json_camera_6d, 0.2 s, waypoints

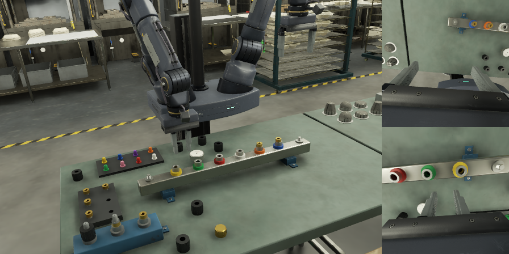R -28 69 1044, 7 91 41, -94 20 -29, 33. L 367 -265 1134, 6 91 41, -93 20 -29, 110. Base. Camera 1437, -7 -91 -41
{"right": {"position": [-0.028, 0.069, 1.044], "rotation": [0.346, 0.368, -0.863, -0.936, 0.203, -0.288], "gripper": 0.033}, "left": {"position": [0.367, -0.265, 1.134], "rotation": [0.350, 0.368, -0.861, -0.934, 0.201, -0.294], "gripper": 0.110}, "base": [0.000, 0.000, 0.000]}

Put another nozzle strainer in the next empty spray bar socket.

{"right": {"position": [-0.084, 0.081, 1.038], "rotation": [0.345, 0.369, -0.863, -0.936, 0.199, -0.289], "gripper": 0.033}, "left": {"position": [0.367, -0.265, 1.134], "rotation": [0.350, 0.367, -0.862, -0.934, 0.202, -0.294], "gripper": 0.110}, "base": [0.000, 0.000, 0.000]}
